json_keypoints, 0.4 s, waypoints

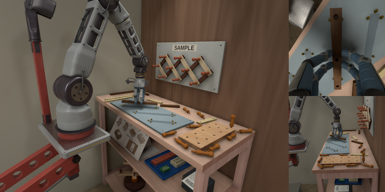R 709 18 50, -4 -3 -100, 81 59 -5, 19, tips 18 -17 146, 18 18 146, -18 18 146, -18 -17 146. Base. Camera 18 -700 371, 69 67 -28, 70 -71 2
{"arm": {"points": [714.4, 21.2, 170.1, 693.4, 6.7, 51.2, 724.7, 29.4, 49.3], "thumb": [18.4, -16.7, 145.9], "index": [18.4, 18.0, 146.1], "middle": [-18.4, 17.8, 145.9], "ring": [-18.4, -16.8, 145.9]}, "base": [0.0, 0.0, 0.000]}

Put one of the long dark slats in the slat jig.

{"arm": {"points": [712.2, 17.9, 159.5, 699.0, 8.9, 40.0, 717.6, 22.7, 39.2], "thumb": [18.4, -4.8, 141.0], "index": [18.4, 0.1, 139.2], "middle": [-18.4, 1.0, 139.2], "ring": [-18.4, 0.2, 139.0]}, "base": [-0.3, 0.1, 0.000]}
